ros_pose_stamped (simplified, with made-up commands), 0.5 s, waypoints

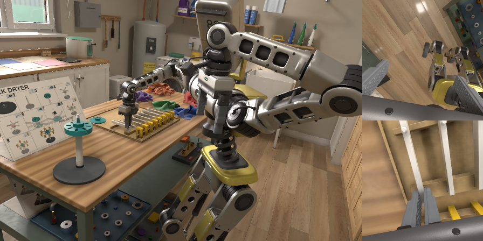R 315 -444 51, 0 0 -100, -70 -71 0, 7. L 199 277 388, 0 0 -100, 0 -100 0, 110. Base. Camera 478 857 631, -31 -88 -37, -95 29 11
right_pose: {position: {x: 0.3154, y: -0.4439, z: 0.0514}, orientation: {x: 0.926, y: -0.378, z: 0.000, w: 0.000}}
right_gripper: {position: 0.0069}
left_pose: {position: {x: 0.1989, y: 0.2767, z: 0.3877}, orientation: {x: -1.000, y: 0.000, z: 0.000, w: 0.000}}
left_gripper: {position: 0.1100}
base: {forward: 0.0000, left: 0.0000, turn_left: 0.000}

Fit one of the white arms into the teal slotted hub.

right_pose: {position: {x: 0.3585, y: -0.3846, z: 0.1302}, orientation: {x: 0.967, y: -0.254, z: -0.002, w: 0.000}}
right_gripper: {position: 0.0000}
left_pose: {position: {x: 0.1986, y: 0.2770, z: 0.3877}, orientation: {x: -1.000, y: 0.000, z: 0.000, w: 0.000}}
